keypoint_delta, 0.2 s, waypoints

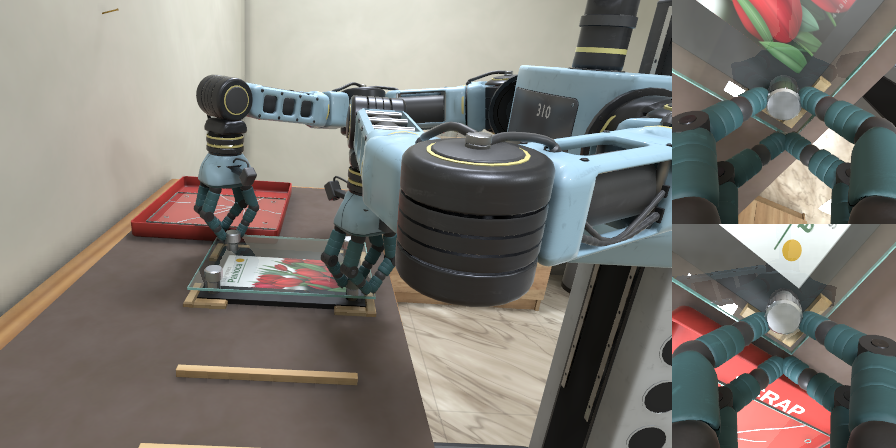R -171 304 758, 0 100 0, -78 0 -63, 17, tips 18 -16 131, 19 17 130, -19 5 127, -19 -6 127. L 55 305 589, 0 100 0, 81 0 58, 18, tips 19 16 130, 19 -17 131, -19 -4 127, -19 7 127. Base. Camera 1118, 2 35 94, 100 -7 0

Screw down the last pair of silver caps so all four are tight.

R500500499489499490513499508t501516493i500475488m500486492r500515492 L496499497491501486510501513t499487496i502520492m500510495r500490495 B500500500
